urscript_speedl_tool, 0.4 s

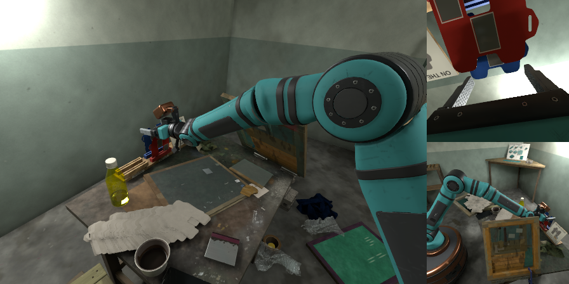R -233 416 797, -80 21 56, -57 0 -82, 102. Camera 569, 3 52 86, 100 -6 0

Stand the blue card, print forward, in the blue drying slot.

speedl(in_tool([0.045, 0.001, 0.009, 0.00, 0.00, 0.00]), a=5)
rq_move(26)
